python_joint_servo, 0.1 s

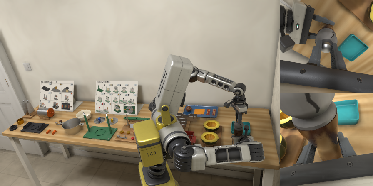R joints 86 9 -125 74 -127 -14 -141, 513 136 70, 24 87 -43, 96 -26 -1, 47. L joints 119 22 -126 81 -59 73 38, 510 131 200, 0 0 -100, 13 99 0, 20. Torso joints 405. Base. Camera -162 -960 1080, 9 89 -45, 97 -18 -16
right.servo_j([1.493, 0.149, -2.184, 1.288, -2.219, -0.238, -2.467])
right.gripper.move(0.047)
left.servo_j([2.069, 0.382, -2.196, 1.410, -1.024, 1.271, 0.661])
left.gripper.move(0.020)
torso.move(0.405)
base.move(0.000, 0.000, 0.000)

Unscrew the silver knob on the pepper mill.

right.servo_j([1.492, 0.151, -2.179, 1.291, -2.220, -0.234, -2.474])
right.gripper.move(0.037)
left.servo_j([2.074, 0.376, -2.206, 1.406, -1.015, 1.266, 1.134])
left.gripper.move(0.000)
